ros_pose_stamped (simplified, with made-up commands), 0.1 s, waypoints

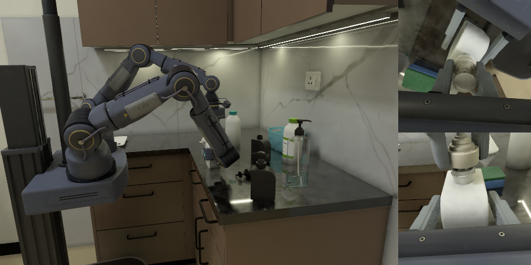R 541 -16 67, 7 97 -21, 100 -7 1, 69. L 544 -14 138, -1 1 -100, -94 -34 0, 32. Base. Camera 182 -1076 411, 27 94 -22, 96 -28 -3
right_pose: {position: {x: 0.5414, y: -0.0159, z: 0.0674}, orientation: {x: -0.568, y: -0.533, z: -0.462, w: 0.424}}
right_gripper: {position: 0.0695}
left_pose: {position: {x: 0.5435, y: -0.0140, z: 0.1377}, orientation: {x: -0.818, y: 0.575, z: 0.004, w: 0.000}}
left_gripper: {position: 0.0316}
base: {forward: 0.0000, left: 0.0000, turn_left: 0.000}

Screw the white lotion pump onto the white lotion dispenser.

right_pose: {position: {x: 0.5418, y: -0.0149, z: 0.0676}, orientation: {x: -0.568, y: -0.533, z: -0.462, w: 0.424}}
right_gripper: {position: 0.0435}
left_pose: {position: {x: 0.5432, y: -0.0139, z: 0.1377}, orientation: {x: -0.816, y: 0.578, z: 0.004, w: -0.001}}
left_gripper: {position: 0.0000}
base: {forward: 0.0001, left: 0.0001, turn_left: 0.000}
